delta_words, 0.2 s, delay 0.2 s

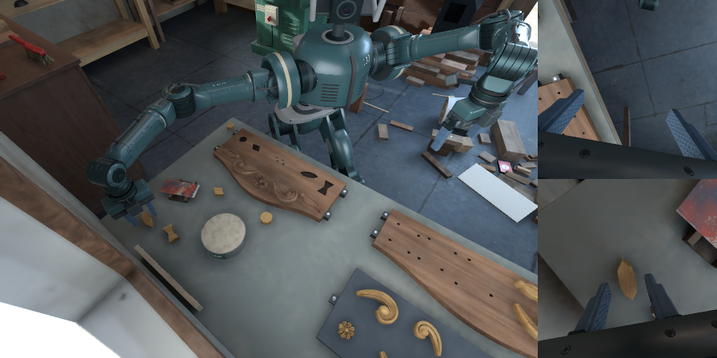R -385 662 376, 0 100 1, 80 -1 60, 46. L 470 496 499, 0 100 0, 93 0 37, 110. Base. Camera 697, -3 79 61, 100 3 0

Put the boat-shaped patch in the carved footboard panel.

R left 1 down 16 tipaway 0 L right 0 B500500500
